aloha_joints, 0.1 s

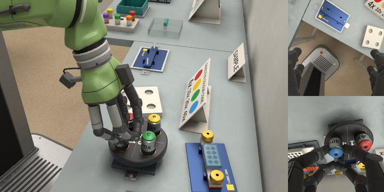R joints -8 7 21 76 149 101 58, 603 -120 92, 35 5 -93, -15 99 0, 20, tips 18 -17 145, 18 18 146, -18 2 144, -18 -7 146. L joints 0 -54 61 118 119 149 -106, 326 199 222, 22 0 -98, 69 -71 15, 126, tips 18 74 147, 18 -74 147, -18 -74 147, -18 74 147. Torso joints 795. Camera 827 -467 481, -39 70 -60, 87 49 2
[0.004, -0.941, 1.065, 2.066, 2.081, 2.595, -1.855, 1.00, 0.018, 0.074, 0.147, 0.018, -0.074, 0.147, -0.018, -0.074, 0.147, -0.018, 0.074, 0.147, -0.147, 0.125, 0.373, 1.331, 2.597, 1.760, 1.020, 0.16, 0.018, -0.017, 0.145, 0.018, 0.018, 0.146, -0.018, 0.002, 0.144, -0.018, -0.007, 0.146, 0.795]

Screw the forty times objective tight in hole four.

[0.004, -0.940, 1.065, 2.066, 2.081, 2.595, -1.855, 1.00, 0.018, 0.074, 0.147, 0.018, -0.074, 0.147, -0.018, -0.074, 0.147, -0.018, 0.074, 0.147, -0.209, 0.154, 0.355, 1.313, 2.427, 1.798, 1.427, 0.04, 0.018, 0.014, 0.127, 0.018, -0.026, 0.117, -0.018, -0.036, 0.112, -0.018, 0.035, 0.113, 0.795]
